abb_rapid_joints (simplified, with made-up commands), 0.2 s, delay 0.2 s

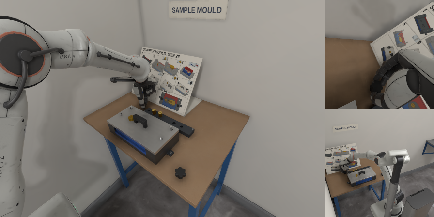R joints -18 28 91 20 34 -53, 696 280 37, -1 -1 -100, 76 66 -1, 27, tips 21 40 177, 34 89 178, 9 88 177, -14 58 84, -30 58 76. Torso joints 386. Base. Camera 226 -292 525, 60 54 -59, 64 -77 -6
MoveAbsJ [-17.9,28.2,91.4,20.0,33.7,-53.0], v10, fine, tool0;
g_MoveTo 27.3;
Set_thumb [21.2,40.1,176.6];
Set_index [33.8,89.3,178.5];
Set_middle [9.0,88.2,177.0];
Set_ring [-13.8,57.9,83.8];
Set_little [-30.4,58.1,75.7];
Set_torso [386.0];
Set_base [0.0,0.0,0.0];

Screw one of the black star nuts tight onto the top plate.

MoveAbsJ [-18.1,22.5,91.7,14.6,39.4,-49.9], v200, fine, tool0;
g_MoveTo 12.0;
Set_thumb [22.3,46.5,175.4];
Set_index [33.0,83.4,177.2];
Set_middle [9.0,87.8,176.7];
Set_ring [-14.7,60.5,79.8];
Set_little [-30.0,58.7,73.8];
